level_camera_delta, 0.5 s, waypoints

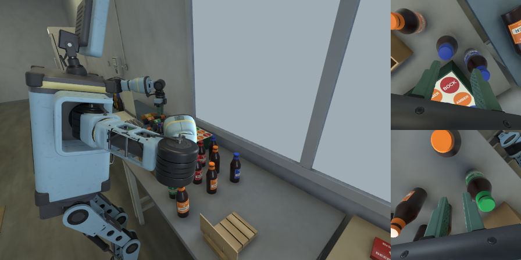R -78 488 671, 1 100 0, -100 1 -3, 22. L -270 448 1276, -9 100 2, 21 -1 98, 47. Base. Camera 1444, -1 42 91, 100 3 0

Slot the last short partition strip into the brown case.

R596500327498452500500 L500500500 B500500500
